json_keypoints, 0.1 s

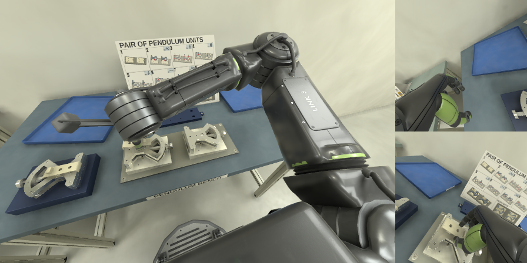R 393 63 88, 6 19 -98, 100 -6 5, 13, tips 15 28 124, 15 68 125, 6 45 63, -10 42 56, -22 41 51. L 421 480 179, 0 0 -100, -96 -26 0, 49, tips 15 -14 124, 24 -79 126, 6 -79 125, -10 -40 66, -22 -39 59. Base. Camera 96 -23 407, 64 -22 -73, -33 -94 0
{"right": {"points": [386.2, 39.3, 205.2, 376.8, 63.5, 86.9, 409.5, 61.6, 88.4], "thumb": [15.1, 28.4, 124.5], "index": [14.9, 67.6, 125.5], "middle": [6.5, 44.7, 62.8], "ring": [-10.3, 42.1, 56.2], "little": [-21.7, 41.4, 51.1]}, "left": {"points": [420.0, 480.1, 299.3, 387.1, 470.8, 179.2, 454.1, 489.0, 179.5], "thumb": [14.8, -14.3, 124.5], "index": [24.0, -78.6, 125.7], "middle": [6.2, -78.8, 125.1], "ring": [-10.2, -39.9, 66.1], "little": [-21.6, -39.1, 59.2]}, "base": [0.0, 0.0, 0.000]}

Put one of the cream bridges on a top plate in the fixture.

{"right": {"points": [385.5, 40.7, 203.3, 382.9, 63.9, 85.2, 402.8, 62.7, 86.2], "thumb": [15.6, 37.9, 121.6], "index": [16.2, 57.8, 122.8], "ring": [-10.1, 41.9, 56.3], "little": [-21.0, 40.5, 51.7]}, "left": {"points": [420.0, 480.1, 299.3, 387.1, 470.8, 179.2, 454.0, 489.1, 179.5], "thumb": [14.8, -14.4, 124.5], "index": [24.0, -78.5, 125.7], "middle": [6.2, -78.7, 125.0], "ring": [-10.2, -39.9, 66.3], "little": [-21.5, -39.0, 59.2]}}
